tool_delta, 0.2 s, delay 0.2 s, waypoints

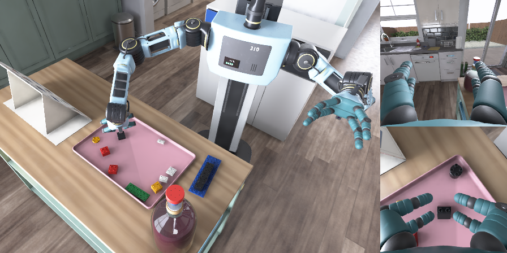R -263 828 737, -19 86 48, 93 0 37, 32, tips 19 -24 109, 19 24 109, -19 24 109, -19 -24 109. L 399 446 419, -59 7 -80, -80 6 60, 112, tips 19 66 131, 19 -66 131, -19 -66 131, -19 66 131. Base. Camera 1660, 5 74 67, 100 -6 0

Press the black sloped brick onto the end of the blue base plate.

R495502503500500500501t500500500i500500500m500500500r500500500 L500499500 B500500500
